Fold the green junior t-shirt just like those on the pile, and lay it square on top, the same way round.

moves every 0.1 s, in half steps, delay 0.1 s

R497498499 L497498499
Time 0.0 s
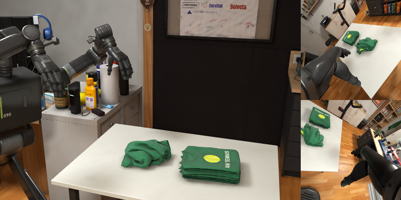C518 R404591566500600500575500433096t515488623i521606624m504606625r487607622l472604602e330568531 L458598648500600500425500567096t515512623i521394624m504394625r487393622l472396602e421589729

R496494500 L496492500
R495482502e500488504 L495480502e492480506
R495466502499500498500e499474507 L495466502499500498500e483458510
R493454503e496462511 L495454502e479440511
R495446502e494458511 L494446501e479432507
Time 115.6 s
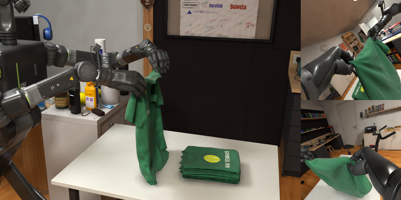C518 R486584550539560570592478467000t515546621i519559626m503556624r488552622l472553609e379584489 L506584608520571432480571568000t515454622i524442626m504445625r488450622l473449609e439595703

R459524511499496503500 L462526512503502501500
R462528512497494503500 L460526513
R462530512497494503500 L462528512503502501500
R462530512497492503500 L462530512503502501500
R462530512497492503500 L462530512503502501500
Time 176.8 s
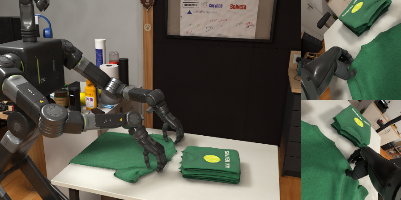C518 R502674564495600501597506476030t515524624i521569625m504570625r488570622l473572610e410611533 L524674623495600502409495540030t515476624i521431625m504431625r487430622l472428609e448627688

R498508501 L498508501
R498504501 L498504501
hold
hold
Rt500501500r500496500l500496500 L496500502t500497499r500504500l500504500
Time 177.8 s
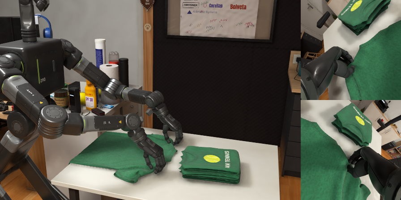C518 R501676564495600501597506476000t516546619i520559623m504562623r488564622l472566610e410612533 L523676624495600502409495540001t517454619i521440623m504436623r488436622l472434609e447628689

R495496502t501509496i500492498m500495499r500496500l500496500 L494496501i499508498m500506499r500503500l500503500
R494496501t501509497m500497500r500496500l500496500 L494496501t502489496i499509498r500503500l500503500
R493498499m500498500 Li500510497m500504500r500503500l500503500
Rt501510496i500490497m500497500r500497500l500497500 L495498502t502488494i500512496m500504499r500503500l500503500
R494498501r500497500l500497500 L495498502t502488495i500512496m500505499r500503500l500503500
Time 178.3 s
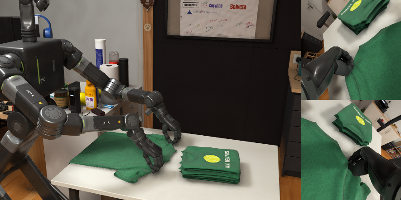C518 R500676564495600501597505476000t516548619i521560624m504557623r488559622l472561610e409612532 L522675624495600502409495540000t516452619i521439624m504441623r488440622l472438609e447628690

Rt502511495i499488496m500496499 L495498502t502487494i499513496
R494498501t502512495i499487496m500496499r500498500l500498500 L495498502t502486493i499514495r500502500l500502500
R494498501t502514494i499486495 L495500502t502485492i499515495m501505498r500502500l500502500
R494498501t502515493i499485495m500495499r500498500l500498500 L495500502
R495498502t502516492i499484494m500495498 L495500502t502484492
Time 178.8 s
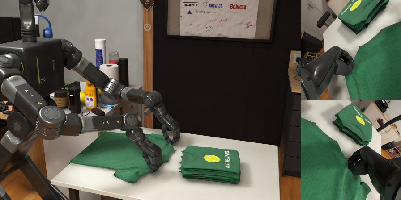C518 R499675564495600501597505476000t516548620i521559625m504555624r488555622l472557610e409612532 L521675625495600502409495540000t516452620i521440625m504443623r488444622l472442609e447629691

Rt502516492r500498500l500498500 L495500502i500515494m500505498r500501500
Rt502517492i500483494m501495498 Ll501501500
Li499516494m500506498
Rm500494498r500499500l501499500 Lt502484492l500501500
Rt502518491i497483493r500498500 Lr500501500
R498500501i497483493l500498500 Lt502483492
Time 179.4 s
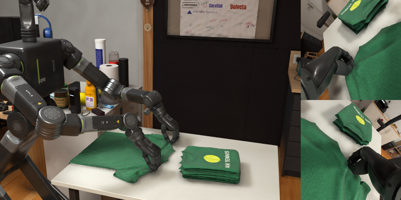C518 R499675564495600501597505476000t516549620i523558625m504554624r488553622l472555610e409612532 L521675625495600502409495540000t517452620i521440625m504444624r488445622l472443609e446629691

Rm501494497
Ri499482493 Li499517494l500501500
Lt502483491m500506498r500501500
hold
Lt502482491
Rt503518490 Ll500501500
Li498518494
R497496499499500498500 L497498499m501506497r500501500
R497490499498500496500 L497492499498500496500t502481490i498518493
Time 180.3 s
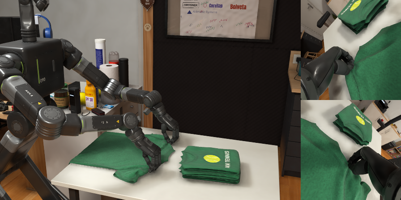C518 R499675565495600501597505476000t515549620i520558626m504554624r488551622l472553610e408612531 L520675625495600502409495540000t517452621i521440626m503445624r488446622l472445609e446629691

R497486499499500494500e498492490 L498486501498500495500r500501500l500501500
R497482499499500494500 L498482501498500495500i499519493
R497482497498500495500 L496482500498500495500
R497482497498500495500m500493497 L496484500498500495500
R497484499499500492500 L497484499498500495500m501506497
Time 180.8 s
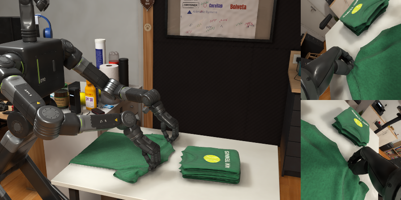C518 R498673564499600500597501476000t515549620i520558626m504554624r488551622l472553610e407611529 L520673625499600500409499541000t517452621i521440626m504445624r488448622l472446609e446630693

R497486499499500492500r500499500 L497486499497500493500
R497490497499500494500i500482493 L497488499497500493500
R498490496499500494500l500499500 L498490501498500495500t502480490
R502490495499500492500t503519490 L503488497497500493500
R507490490497500493500 L508490492497500493500r500501500
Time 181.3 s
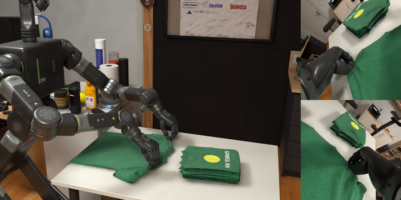C518 R499670563505600499597495476000t515549620i520558626m503553624r488550622l472553610e406611527 L520670625505600498409505541000t517452621i521440626m504445624r488448622l472446609e444630695

R511492486498500495500 L513492490498500495500m500507497
R515494485499500494500 L517492488498500495500l501501500
R518494486499500492500i500481493 L517494488497500493500t502480489i499520492
R514496487 L515494489497500493500
R513498490498500495500t503519490i498482492m501493497r500499500 L512498493498500495500i498520492
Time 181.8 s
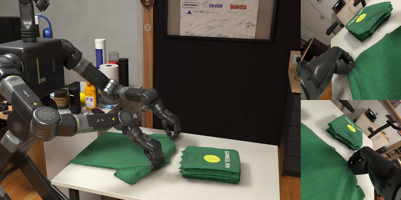C518 R502668560511599497596488476000t516549620i522557626m503553624r488550622l472552610e405611527 L524668622510599495409511540000t517452621i522440626m503445625r488449622l473447609e445630693

R509500492m502492496l500499500 L510500493
R508504492 L508504494
R508506492 L508506494
R507510495 L507510495
R507512495 L505512496
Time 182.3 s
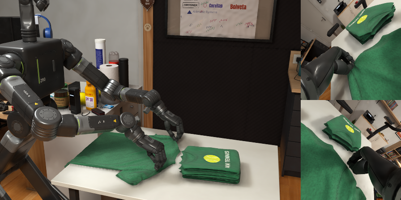C518 R506670558514599496596486477000t514552620i521554625m505553625r488549622l472551610e406611528 L528670620512599494409514540000t517451621i523440626m503446624r488449622l473447609e446630690

R505514496 L505514496e506498493
R505516496r500501500l501502500 L505514496
R503512497 L503510497
R502504499 L499504498
Rt503510495i499489496m500495498
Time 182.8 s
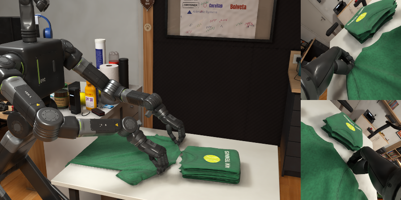C518 R508673556514599496596486477000t514552620i521554625m505553625r488550622l473553610e407613530 L529673619512599494409514540000t517451621i523440626m503446624r488449622l473447609e446630688

Rt502501499i500494498m499497499
Rt501493502i500498500m499499500
R497498499t500491502i500499500m500500501
Rm500501500r500499500l500499500
R496498500t502504499i499494498m500498499l500498500
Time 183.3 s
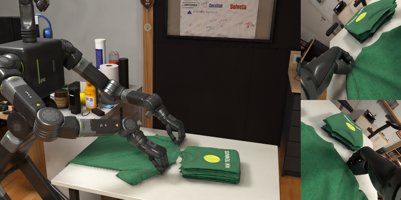C518 R508674557514599496596486477000t514548620i522555626m504552625r488550622l473553610e407613530 L529673619513599494409514540000t517451621i523440626m503446624r488449622l473447609e446630689

R495496502t503517493i499488495m501494497 L497498503
Rt504522489i499485493m501493496
Rt501492504i499496500m500496501r500497500l500498500
Rt501493504 L497496499
Rt500495504i497495499m500495500
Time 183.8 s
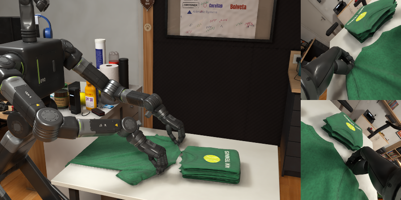C518 R507673557514599496596486476000t514546622i523553626m504551626r488548622l473550610e407613530 L529674619513599494409514540000t517451621i523440626m503446624r488449622l473447609e446630689

Rt501500502i499494498
Rt501502501
Rt501504499i499496498m501497498
Rt503513494i498489496m501493497
Rt504524488i498483493m501490495
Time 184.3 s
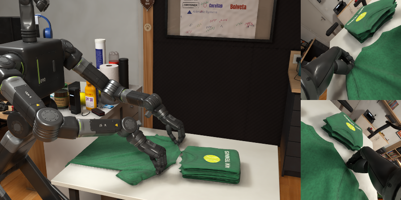C518 R507673557514599496596486477000t514545624i522552626m503549627r488547622l473549610e407613530 L529673619513599494409514540000t517451621i523440626m503446624r488449622l473447609e446630689

Rt505527485i497480491m501489494
hold
hold
Ri496482492
Rt505519489i496485493
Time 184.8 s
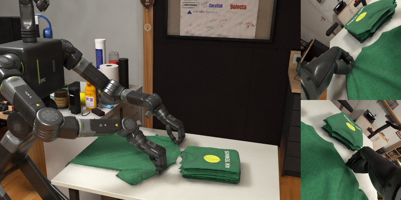C518 R507673557514599496596486477000t514553621i523548625m502546625r488546622l473549610e407613530 L529673619513599494409514540000t517451621i523440626m503446624r488449622l473447609e446630689

hold
hold
Ri497484492
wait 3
Ri497486493
hold
hold
Rt506518490i499484493
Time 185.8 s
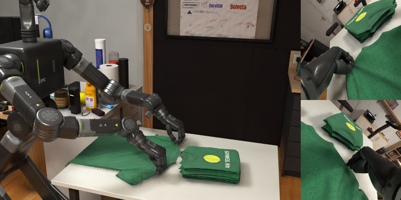C518 R507673557514599496596486477000t512554620i520548625m502547625r488547622l473549610e407613530 L529673619513599494409514540000t517451621i523440626m503446624r488449622l473447609e446630689

hold
hold
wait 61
R497492499 L500498500
R497486499t505514493i499486494m502493496r500501500 L502498499t501484492i498517493m501505497l500499500
R500482500t504499500i500497498m502501498r499506500l499506500e505486496 L504496498t500498499i498510497m501500500r500496500l499496500
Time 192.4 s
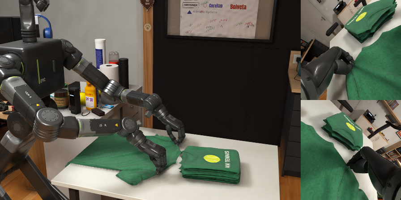C518 R507673557514599496596486477000t512554620i520549625m502547625r488547622l473549610e407613530 L529674619513599494409514540000t517451621i523440626m503446624r488449622l473447609e446630689

R500480500t502490504i500502500m501504500r500502499l500505500 Lt499510503i498503499m501497501r500493500l500495500
R498476501t502482504i499508501m500510501r500510500l499509500 L502498499t498516503i498499499m500493501r500493500l500494500
R496474500t501488504i500505501m500504501r500503500l500502500 L502498499t498514503i499501499m500496500l500495500
R497470499501498502500t500482503i501508501m500508501r500507500l500505500 L502498499t499511501i500495500m500494500r500494500l500493500
R496468500501496502500t500486504i501502501m500505502r500501500l501500500 L502498499t500504500i500497500m500498500r500496500l500496500
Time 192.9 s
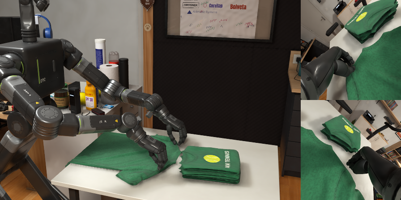C518 R507668557514599496596486477000t514552620i522551626m503549624r487555622l472557610e407610528 L530673619512599494409514540010t515465624i521441625m504440625r488441622l473440609e447629688

R493464505501492502500t499480503i502510501m500509501r500506500l501505500 L502498499t500504500i500494500m500495500r500494500l500494500
R488462507502490504500t499485504i501504501m499507503r501500500l500500499 L502494499t500502500i500497500m500497500r500497500l500497500
R483460510502488504500t498479504i501513503m498513503r500505500l500505500 L500484500t500503500i500497500m500497500r500497500l500496500
R479460511502488504500t499490502i500506501m500506501r500502500l500502500 L500474500i500498500m500498500r500498500
R478458514502490504500t501491501i499511501m500508500r500504500l500507500 L499466503
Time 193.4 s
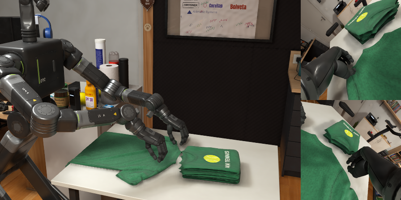C518 R504658558511599498598489485010t512534622i524560628m502559626r488560622l472562609e406605523 L531672619513599494409514540022t515472624i521435625m504435625r488434622l472432609e448628688

R476460515500490504500t501498501i499503499m501502500l500502500 L499462503t500502500i500498500m500498500r500498500l500498500
R477460517501490502500t501494501i499506499m501506500r500507500l500507500e495476483 L499464503r500499500l500499500
R478462514501492502500t501492501i499507499m501509500r500510500l500509500 L499468503
R484476509i499507499 L499480503
R493490503501498502500
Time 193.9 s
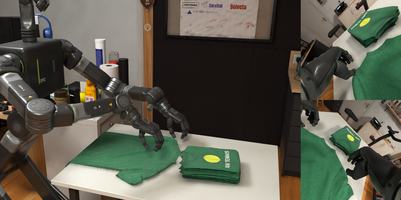C518 R499649562509600500599491492027t514526624i522568627m504568626r488568622l472570609e404600519 L531664619513599494409514540026t514474624i521433625m504433625r487432622l472430609e449627689

Ri499501499
Rt501500500
hold
R489494509500496500500 L497494503502504499500
R473488523498488501500 L497490512504510498500
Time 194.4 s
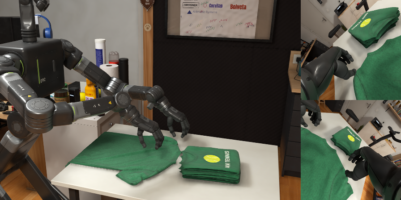C518 R499648562508600500599492493035t515522624i521572626m504572626r488572622l472574609e404600519 L532663619513599494409514540026t514474624i521432625m504432625r487432622l472430609e449626689

R463484534498480501500t500499501i500501500r500501500l500501500 L497486519504516498500l500499500
R459484540498478501500 L499486522504518498500
R458486543501478502500t500499500m500501500r500501500l500501500 L499484522504518498500r500499500
R459486540501478502500 L496486521504518498500
R459486542499476503500t500499500i500501500r500501500l500501500 L495486519504518498500
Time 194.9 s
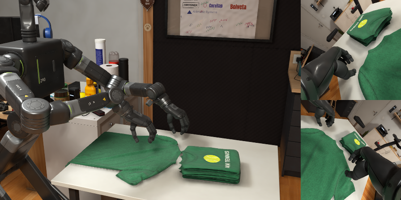C518 R489645572508600501599492511037t515521625i521573626m504573626r488573622l472575609e401599516 L531660624513599496417513554026t514474624i521432625m504432625r487432622l472430609e450624696

R458486545499476503500t500499500 L496486521504520498500
R457488547501476502500m500501500r500501500l500501500 L495484524505520498500t501501500i500499500m500499500
R456490548501474502500e501490497 L494486522505520498500
R456492550499474503500t500499500i500501500r500501500l500501500 L492486521504520498500l500499500
R457490552499474503500 L492484521504522498500
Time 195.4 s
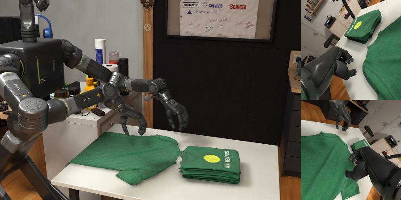C518 R478642583506600501594494533039t515520624i521574626m504574626r488574622l472576609e401597515 L531657630515599498428512568028t515475624i521432625m504432625r487431622l472429609e451620702

R458492553499472503500i500501500m500501500r500501500l500501500 L493484523505522498500t500501500m500499500r500499500
R459494555499472503500 L492486521506524499500
R458496558501472502500t500499500i500501500r500501500l500501500 L492488521506524499500i500499500
R458496558501472502500 L489488520505524498500
R460498557499474503500 L488488518504522498500
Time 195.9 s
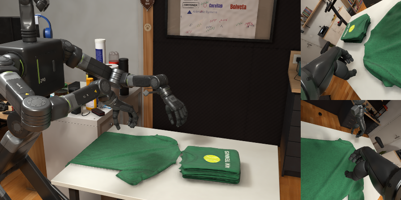C518 R468641597504600502585496553041t515519625i521575626m504575626r488576622l472577609e403597517 L529654635516599499442510581030t515475624i521431625m504431625r487430622l472429609e451617707

R462500558498476501500 L486488517501524497500
R463502560500478500500 L487488519501524497500
R463504560501478502500e525500526 L487490519501524497500
R465504559499478503500 L486488517501522497500
R467504560498478501500 L485490515501522497500
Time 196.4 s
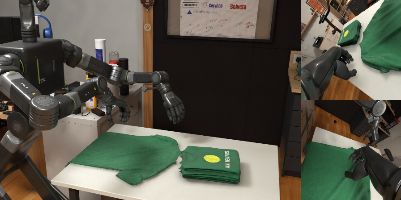C518 R458642614502600501570498572042t515519624i521575626m504575626r488576622l472578609e410598524 L526652640519598497463509592030t515475624i521431625m504431625r487430622l472429609e450615713

R469508559500478500500 L482490514501524497500
R471510559500478500500 L483492516501522497500
R473510558500480500500 L483492516502520499500
R472512556500480500500 L481492513502520499500
R474512555500480500500 L483490512499520498500
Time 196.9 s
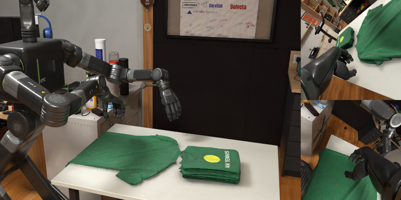C518 R451644628501600501556499583042t515519624i521575626m504575626r488576622l472578609e415600532 L523650644520598495480509598030t515475624i521431625m504431625r487430622l472429609e449614715

R478512554500482500500 L483492512499520498500
R478514554500482500500 L483494512501520497500
R479514551498482501500 L483494510501520497500
R481514552498482501500 L483492510502518499500
R483514551500484500500 L483492510502518499500
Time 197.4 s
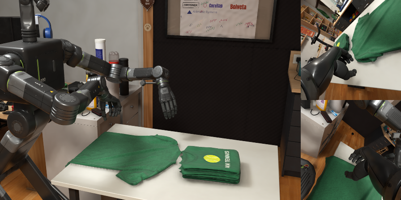C518 R446649642501600500541500591042t515519624i521575626m504575626r488576622l472578609e420603543 L519649647521597491499509600030t515475624i521431625m504431625r487430622l472429609e448613718

R485512540500488500500 L485494506499514498500
hold
R497500503 L496498500500502500500
R499498498502500499500
hold
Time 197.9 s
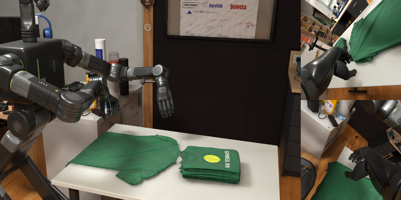C518 R443651651500600499533501594042t515519624i521575626m504575626r488576622l472578609e423604550 L516648649521597489509509599030t515475624i521431625m504431625r487430622l472429609e448613719

hold
hold
L497504493495500504500t500502500i500499500m500498500r500498500l500498500
L495512485488500507500t500504500i500497500m500497500r500497500l500496500
L496516480484502509500m500497500r500497500e499512487
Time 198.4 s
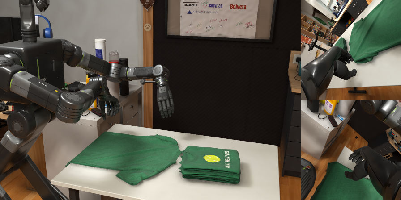C518 R443651651500600500533500595042t515519624i521575626m504575626r488576622l472578609e423604550 L516649648519597487509511599032t515476624i521430625m504430625r487429622l472428609e448614718

L496516480484502507500t500503500i500497500m500497500r500497500l500497500e499512487
L496518480482502508500t500502500i500497500r500497500l500498500
L495522478481502511500t500503500i500497500m500497500r500497500l500497500
L494520476481502511500t500503500i500497500m500497500r500497500l500497500
L494520476481502511500t500503500l500497500
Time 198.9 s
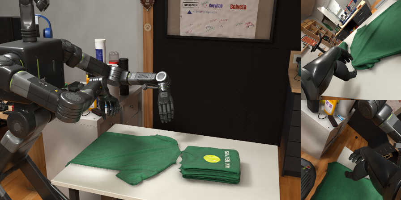C518 R443651651500600500533500594042t515519624i521575626m504575626r488576622l472578609e422604550 L515655642510595471509528596041t515481624i521425625m504425625r487424622l472423609e448619713

L495520478481502511500t500503500i500497500m500497500r500497500l500497500
L495520478483502510500t500503500
L495520478482500508500t500503500i500497500m500497500r500497500l500497500
L495520478482502508500
L496518482484502509500t500503500i500497500m500497500r500497500l500497500
